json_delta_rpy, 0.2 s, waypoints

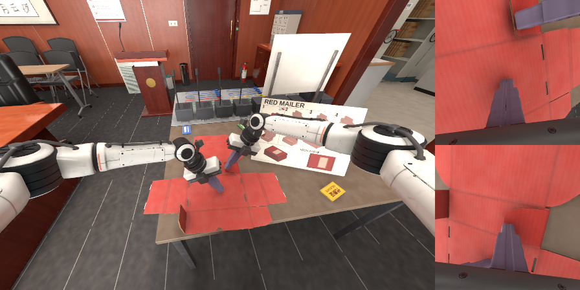R 575 -83 33, 0 41 -91, 1 -91 -41, 0. L 474 -39 16, -1 -45 -89, -4 -89 45, 0. Base. Head -4 42. Camera 151 -6 553, 74 -5 -67, -7 -100 0

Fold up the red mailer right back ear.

{"right": {"position": {"x": 0.7, "y": -3.1, "z": 24.4}, "rotation": {"roll": -5.0, "pitch": -0.1, "yaw": 0.0}}, "left": {"position": {"x": -0.9, "y": 0.9, "z": -11.9}, "rotation": {"roll": 0.8, "pitch": 0.5, "yaw": -0.3}, "grip": 0.04}, "base": {"forward": 0.0, "left": 0.2, "turn_left": 0.0}}
